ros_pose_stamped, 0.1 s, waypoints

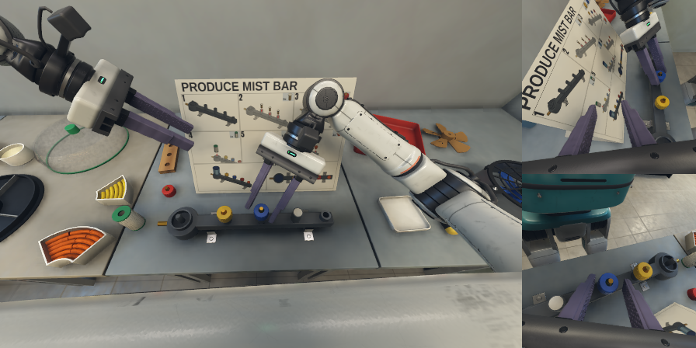R 313 -14 99, -45 44 -78, 52 84 18, 51. L 447 146 212, 13 -65 -75, -98 -19 0, 46. Base. Head -3 54. Camera 143 -4 475, 59 -3 -81, -5 -100 0
right_pose: {position: {x: 0.3131, y: -0.0144, z: 0.0991}, orientation: {x: -0.228, y: -0.915, z: -0.170, w: 0.287}}
right_gripper: {position: 0.0511}
left_pose: {position: {x: 0.4466, y: 0.1465, z: 0.2124}, orientation: {x: 0.721, y: -0.596, z: 0.274, w: 0.224}}
left_gripper: {position: 0.0455}
base: {forward: 0.0000, left: 0.0000, turn_left: 0.000}
head: {pan: -0.052, tilt: 0.943}

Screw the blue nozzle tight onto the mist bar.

right_pose: {position: {x: 0.3156, y: -0.0150, z: 0.0963}, orientation: {x: -0.097, y: -0.975, z: -0.150, w: 0.128}}
left_pose: {position: {x: 0.4467, y: 0.1464, z: 0.2122}, orientation: {x: 0.720, y: -0.598, z: 0.273, w: 0.223}}
base: {forward: 0.0001, left: 0.0000, turn_left: 0.000}
head: {pan: -0.050, tilt: 0.941}
